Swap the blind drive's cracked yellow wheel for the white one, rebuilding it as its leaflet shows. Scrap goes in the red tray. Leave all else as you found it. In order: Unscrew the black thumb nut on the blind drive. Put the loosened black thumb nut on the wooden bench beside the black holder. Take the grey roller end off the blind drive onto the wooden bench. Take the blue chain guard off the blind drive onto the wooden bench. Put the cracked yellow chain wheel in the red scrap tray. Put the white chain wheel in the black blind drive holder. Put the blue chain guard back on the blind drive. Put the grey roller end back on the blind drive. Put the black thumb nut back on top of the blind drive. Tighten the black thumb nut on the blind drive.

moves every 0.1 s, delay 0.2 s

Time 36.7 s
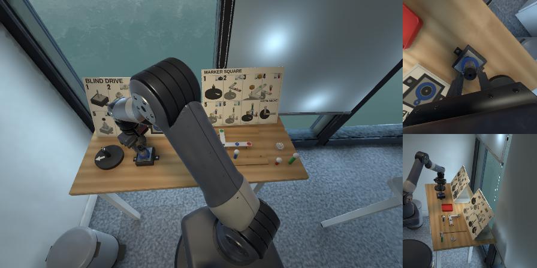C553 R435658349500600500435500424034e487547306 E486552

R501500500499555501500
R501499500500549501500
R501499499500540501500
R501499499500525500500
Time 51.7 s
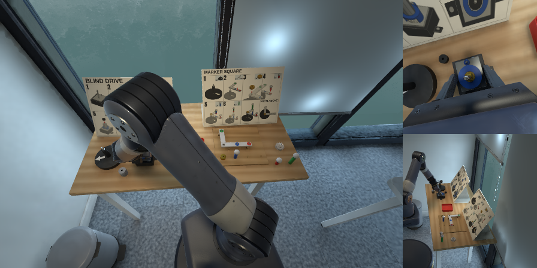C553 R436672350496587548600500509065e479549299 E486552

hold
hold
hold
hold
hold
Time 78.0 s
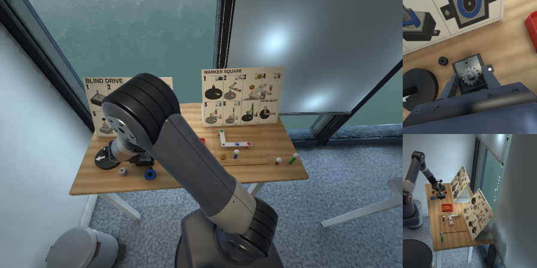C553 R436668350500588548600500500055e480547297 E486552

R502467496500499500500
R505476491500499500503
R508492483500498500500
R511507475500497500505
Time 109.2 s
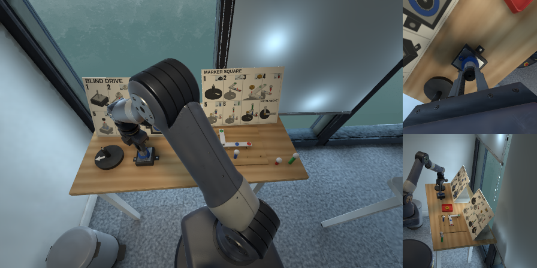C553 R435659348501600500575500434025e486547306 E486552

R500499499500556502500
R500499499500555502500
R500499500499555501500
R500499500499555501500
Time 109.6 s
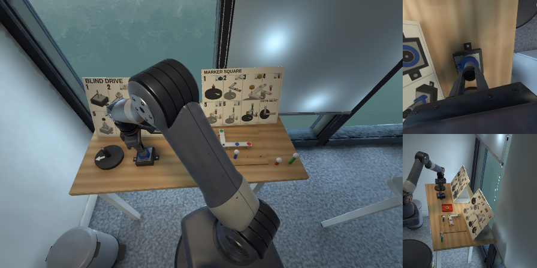C553 R435659348501600501501501400025e486547306 E486552

R500499500500556502500
R500499499500556502500
R500499499499556502500
R500499499499555501500
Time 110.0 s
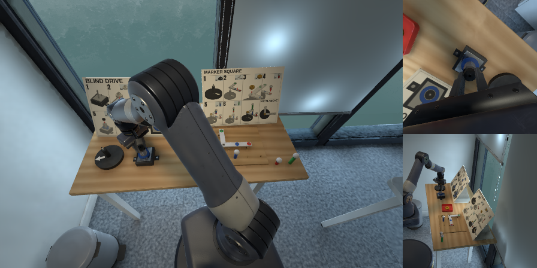C553 R435659348501600500427501432025e486547306 E486552

R500499500499555501500
R500499500500554502500
R500499500500554502500
R500499500500556502500
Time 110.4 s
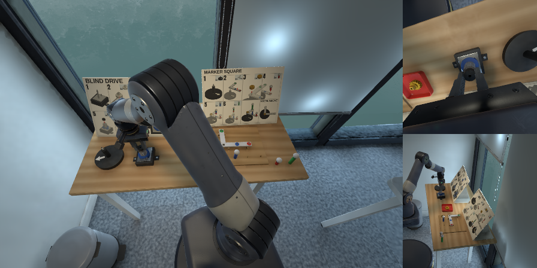C553 R435659348501600500400501509025e486547306 E486552

R500499500500556502500
R500499500500554502500
R500499500500555502500
R500499500500555501500
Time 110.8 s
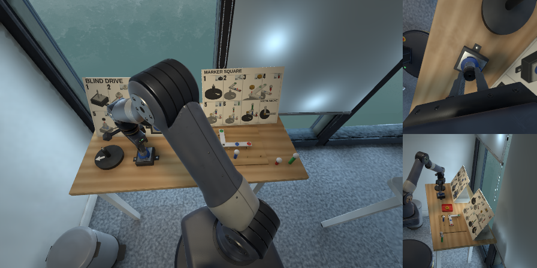C553 R435659348501600499440501580025e486547306 E486552

R500499500500555501500
R500499500500547501500
R500499500500538501500
R500499500500522501500
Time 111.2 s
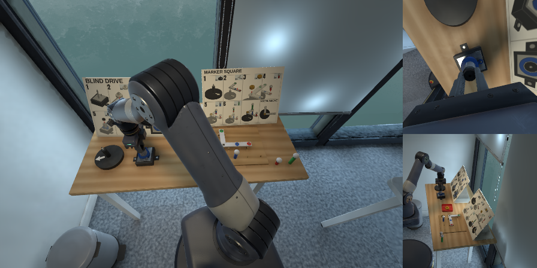C553 R435659348501600500517500599025e486547306 E486552

R500499500500509501500
hold
hold
R500499499501499501515
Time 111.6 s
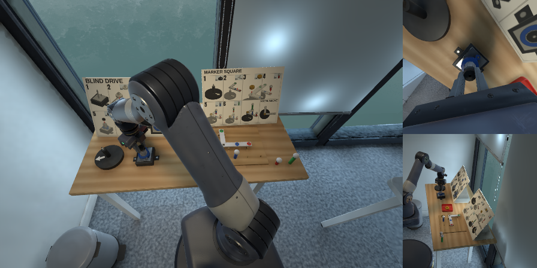C553 R435659348501600500544500590025e486547306 E486552

R500499499501499501509
hold
hold
R502499500500495501500
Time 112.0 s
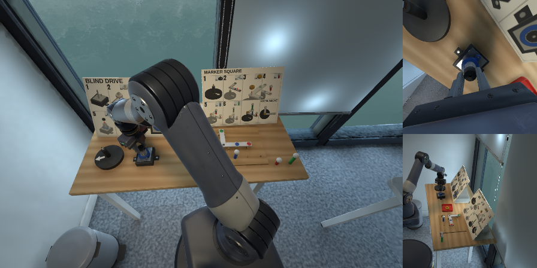C553 R435659348500600500543500590034e486547306 E486552

R502499500500482500500
R501499500500468500500
R501500500500456500500
R501500500501449500500
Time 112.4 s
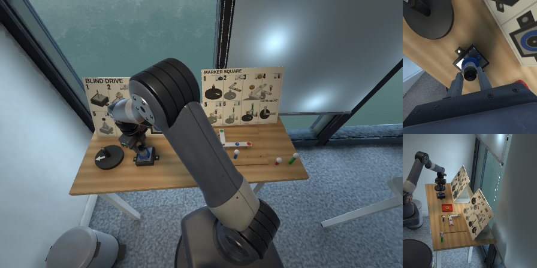C553 R435659348500600500525500597034e487547306 E486552

R501499499501445500500
R501499499501445499500
R502499500500445499500
R501499500500445500500
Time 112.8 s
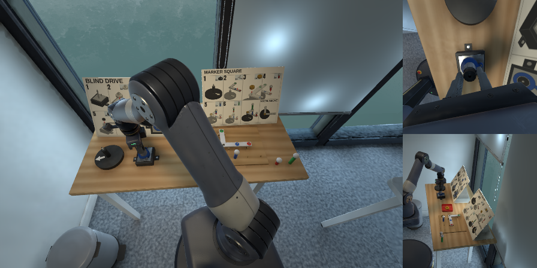C553 R435659348500600500450500587034e487547306 E486552

R501499500501445500500
R501499499501445500500
R501499499500446499500
R501499500500446499500
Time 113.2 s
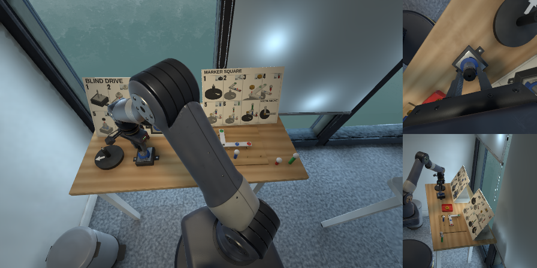C553 R435659348500600500402500521034e487547306 E486552

R501499500501444500500
R502499500501444500500
R502499499501445500500
R501500499500445500500
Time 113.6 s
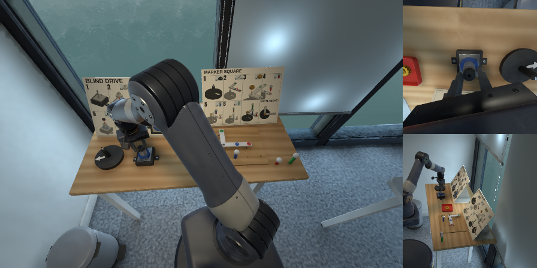C553 R435659348500600500418500442034e487547306 E486552

R501499500500446499500
R501499500501445499500
R501499499501445500500
R501499500501445500500
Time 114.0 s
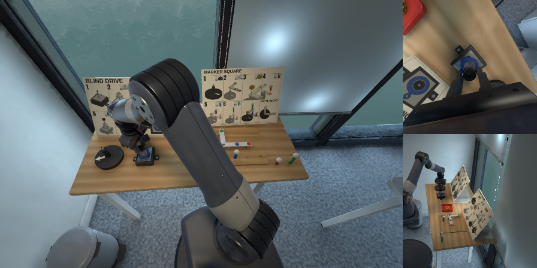C553 R435659349501600500487500401034e486547306 E486552

R501499500501445500500
R501499500501445500500
R501499499500445499500
R501499500500444499500
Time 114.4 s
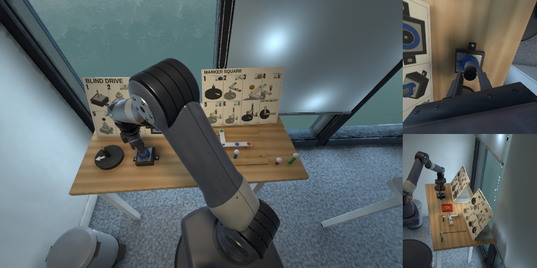C553 R435659348500600500565500424034e487547306 E486552

R501500500501445500500
R501500500501449500500
R501499499501458500500
R501499499500470500500
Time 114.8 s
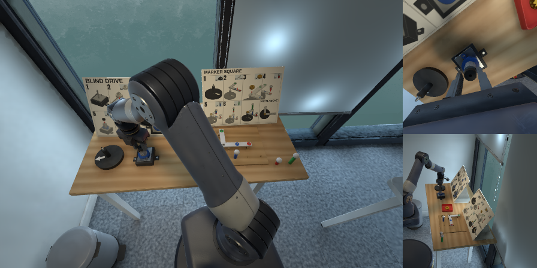C553 R435659348500600500600500497034e487547306 E486552

R501499500500485500500
R501499500500496500500
hold
R501499499500500500486
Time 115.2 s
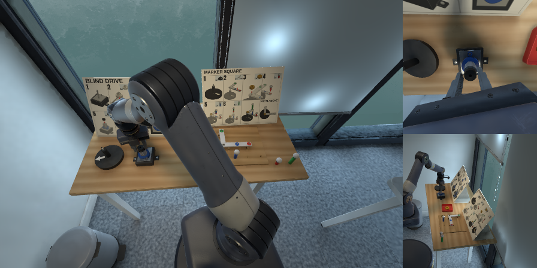C553 R435659348500600500594500533034e487547306 E486552

hold
hold
hold
R500499500500505501500
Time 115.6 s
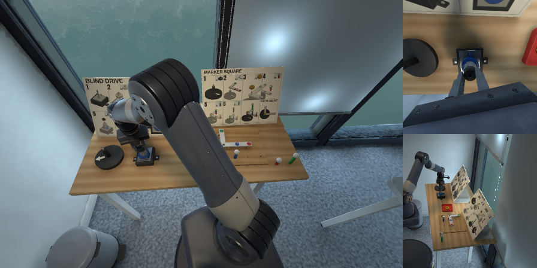C553 R435659348500600500594500533025e487547306 E486552

R500499500500518501494
R500499500500532501500
R500499500500545501500
R500499500500552501500
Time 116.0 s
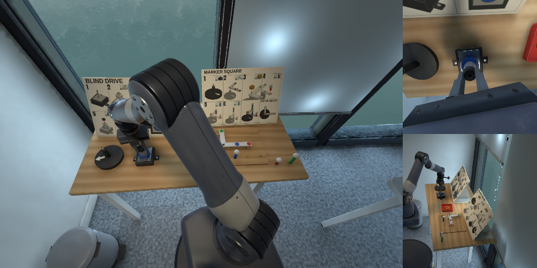C553 R435659348501600500599499515025e486547306 E486552

R500499500500554501500
R500499500499555502500
R500499500500556502500
R500499500500556501500
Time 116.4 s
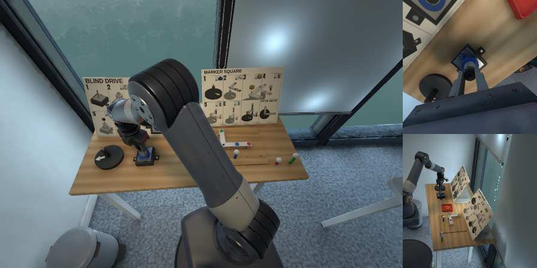C553 R435659348501600500582499442025e486547306 E486552

R500499500500556501500
R500499500500555502500
R500499500500555502500
R500499500500555501500
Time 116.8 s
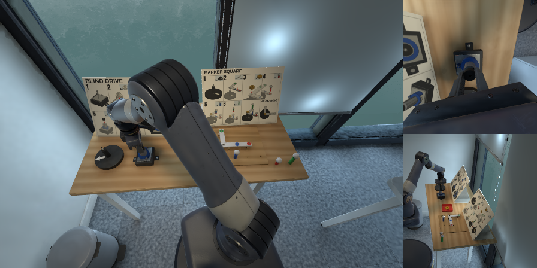C553 R435659348501600500511500401025e486547306 E486552

R500499500500555501500
R500499499500554501500
R500499499500554501500
R500499499500555501500
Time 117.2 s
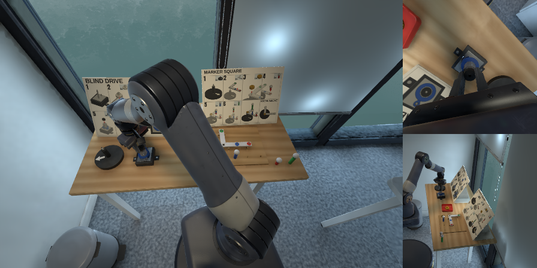C553 R435659348501600500434501425025e486547306 E486552

R500499499500555502500
R500499500500555502500
R500499500500556501500
R500499499500556501500
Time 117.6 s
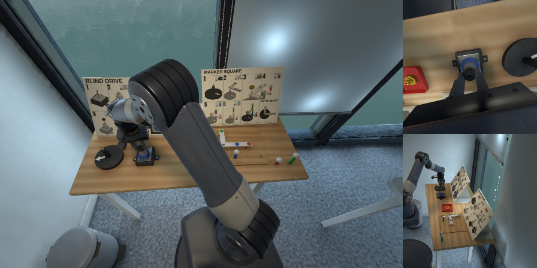C553 R435659348501600500400501498025e486547306 E486552

R500499499500555502500
R500499499500554502500
R500499499500554502500
R500499500500556502500
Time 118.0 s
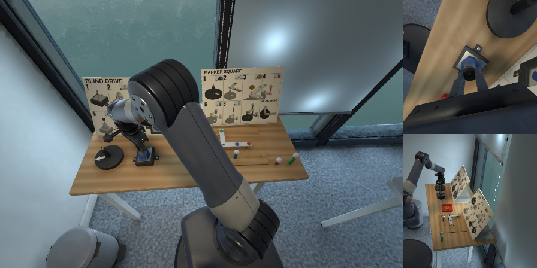C553 R435659348501600500431501573025e486547306 E486552

R500499500500556502500
R500499500500551501500
R500499500500542501500
R500499500500531501500
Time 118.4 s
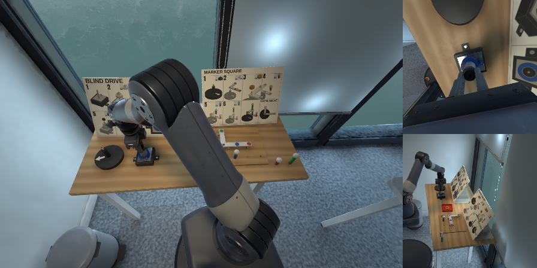C553 R435659348500600500508500600025e486547306 E486552

R500499500500516501500
hold
hold
R500499500500499501515
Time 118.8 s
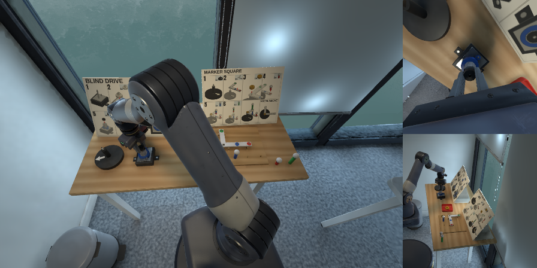C553 R435659348501600500544500590025e486547306 E486552

R500499500500499501509
hold
hold
hold
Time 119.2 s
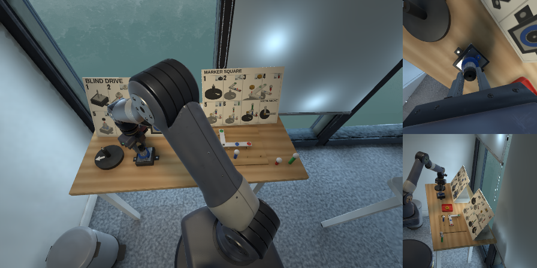C553 R435659349500600500543500590034e486547306 E486552

R501499499501489500500
R501499499501475500500
R501500499500461500500
R502500500500451500500
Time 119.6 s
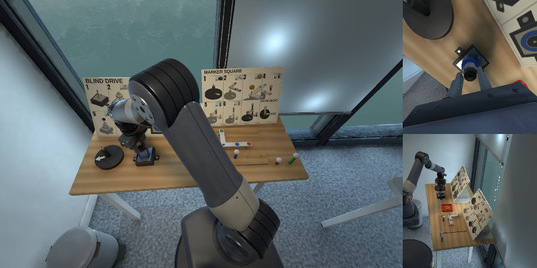C553 R435659348500600500526500596034e487547306 E486552

R502499500501446500500
R501499500501446500500
R501499499500446499500
R501499499500445499500
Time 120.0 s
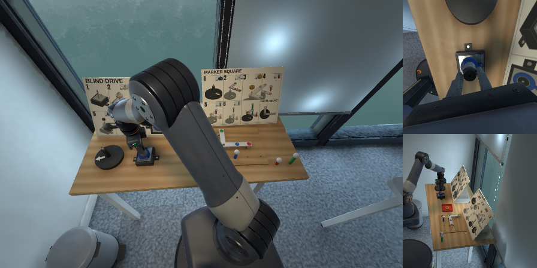C553 R435659348500600500451500587034e487547306 E486552

R501499500501444500500
R501499500501445500500
R501499500500445500500
R501499499500445500500
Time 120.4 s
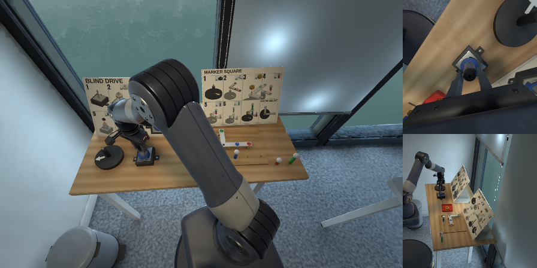C553 R435659348500600500402500522034e487547306 E486552

R501500499501445500500
R501499500501445499500
R501499500501445499500
R501499500500446500500
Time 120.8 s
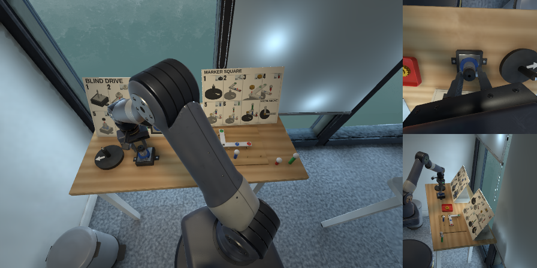C553 R435659348500600500419500442034e486547306 E486552

R502499499500445500500
R502499500501444500500
R501499500501445500500
R501499500501445499500
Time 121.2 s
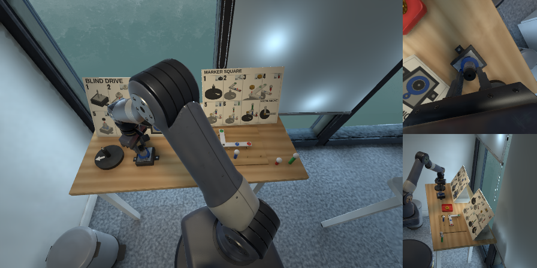C553 R435659348500600500488500401034e487547306 E486552

R501500499501445499500
R501500499501445500500
R501499500500446500500
R501498500500446500500
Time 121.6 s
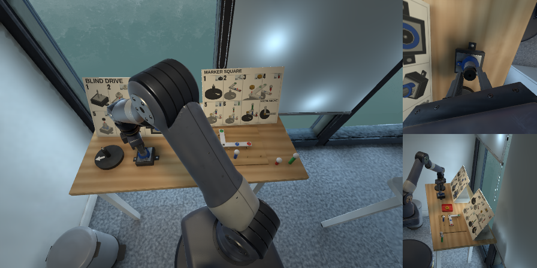C553 R435660348500600500566500425034e486547306 E486552

R501499500501445500500
R501499500501445500500
R501499499501453500500
R501500499501463500500
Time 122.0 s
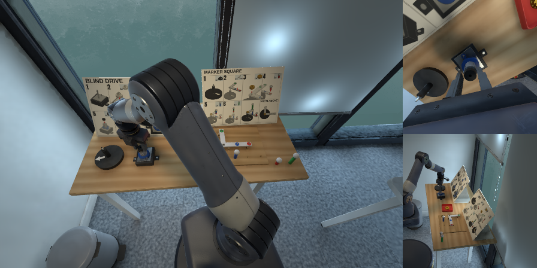C553 R435659348500600500600500497034e487547306 E486552

R501499499500477500500
R501499500500491500500
hold
R501499500500500500486
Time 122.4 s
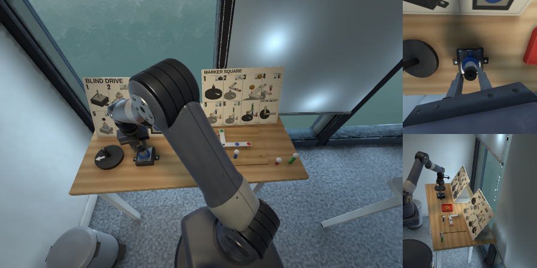C553 R435659348500600500594500534034e487547306 E486552

hold
hold
hold
R501500499500501500500
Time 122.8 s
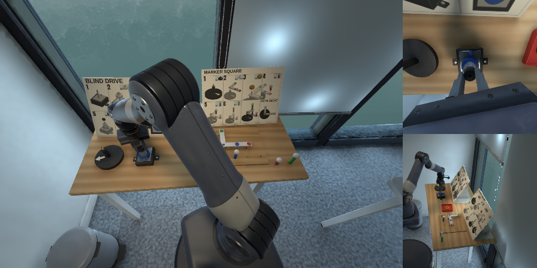C553 R435659349500600500594500534025e487547306 E486552

R501500499500511500494
R501500499500525501500
R500500499500539501500
R500500499499549501500
R500500499499553501500
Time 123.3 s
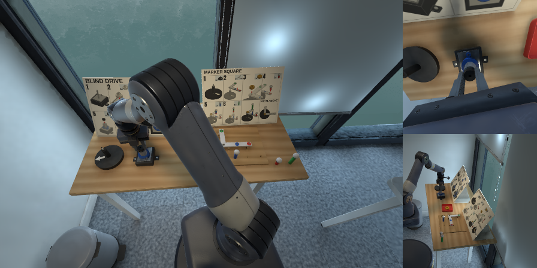C553 R435659349500600501600500508025e486547306 E486552

R500500499499555501500
R500500499499556501500
R500500499499555502500
R500500499500555502500
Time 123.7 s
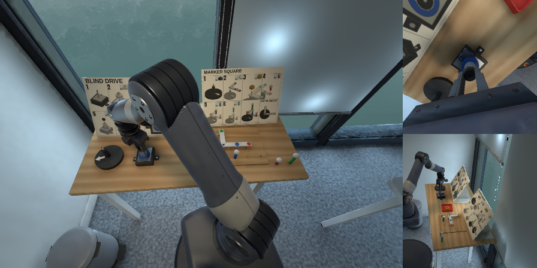C553 R435659349501600500575499433025e486547306 E486552

R500500499500555501500
R500500499499555501500
R500500499500555502500
R500500500500555502500
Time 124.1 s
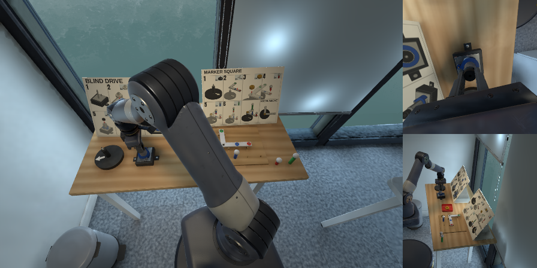C553 R435659348501600500501500400025e486547306 E486552

R500500500499555501500
R500500500500556501500
R500500500500555501500
R500500500499555502500
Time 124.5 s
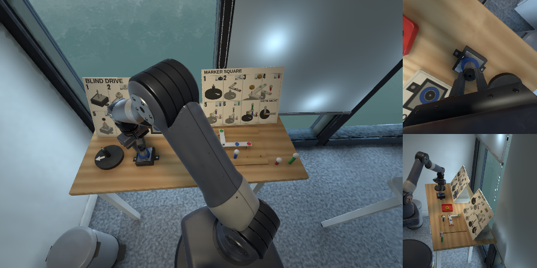C553 R435659348501600500426501432025e486547306 E486552

R500500500500555502500
R500500500500554501500
R500500500500555501500
R500500500500555502500
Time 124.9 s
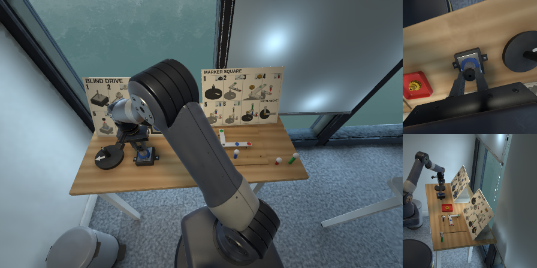C553 R435660348501600500400501509025e486547306 E486552

R500500500500555502500
R501500500500555501500
R501500500500555501500
R501500500500555502500
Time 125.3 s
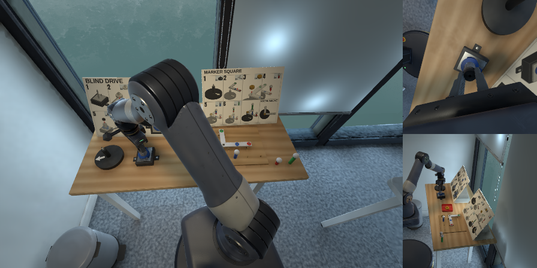C553 R435660348501600499439501579025e486547306 E486552

R501500500500554501500
R501500500500547501500
R501500500500537501500
R501500499500522501500
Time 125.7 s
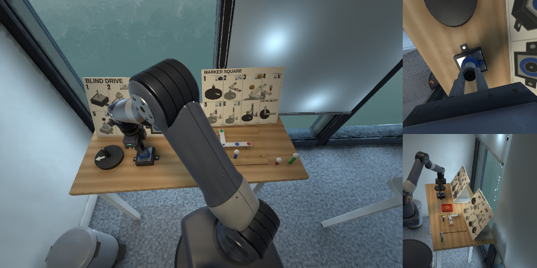C553 R435660348500600500517500599025e486547306 E486552

hold
R501500499500501500500
hold
hold
